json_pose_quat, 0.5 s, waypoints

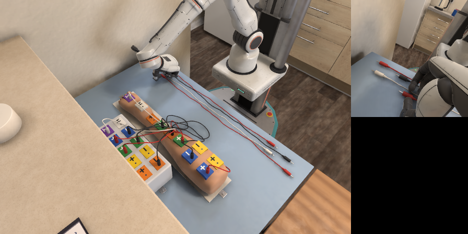R 453 -218 10, 1 -27 -96, -100 -3 0, 8, tips 25 46 154, 25 88 157, 8 62 105, -14 57 94, -30 56 85. Base. Camera 1013 553 860, -39 -48 -79, -74 67 -3
{"arm": {"position": [0.453, -0.218, 0.010], "rotation": [0.093, 0.712, -0.689, 0.097], "gripper": 0.008, "thumb": [0.025, 0.046, 0.154], "index": [0.025, 0.088, 0.157], "middle": [0.008, 0.062, 0.105], "ring": [-0.014, 0.057, 0.094], "little": [-0.030, 0.056, 0.085]}, "base": [0.000, 0.000, 0.000]}

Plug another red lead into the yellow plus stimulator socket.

{"arm": {"position": [0.469, -0.217, 0.000], "rotation": [0.093, 0.712, -0.690, 0.096], "thumb": [0.025, 0.046, 0.155], "index": [0.025, 0.087, 0.157], "little": [-0.030, 0.056, 0.084]}}
